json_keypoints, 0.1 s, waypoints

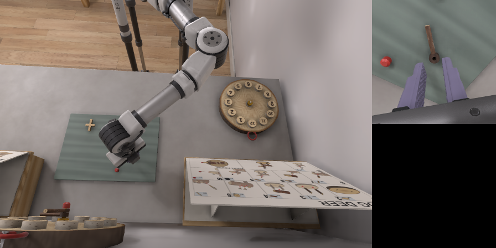R 791 -74 833, -1 0 -100, -65 76 1, 23. Base. Camera 970 70 1558, -38 7 -92, 5 100 5
{"arm": {"points": [792.2, -74.1, 952.6, 805.0, -90.5, 832.5, 777.3, -57.7, 832.7]}, "base": [0.0, 0.0, 0.000]}

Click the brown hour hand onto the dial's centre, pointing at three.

{"arm": {"points": [792.0, -72.9, 936.8, 805.0, -89.4, 816.7, 777.3, -56.7, 816.8]}, "base": [0.1, 0.0, 0.000]}
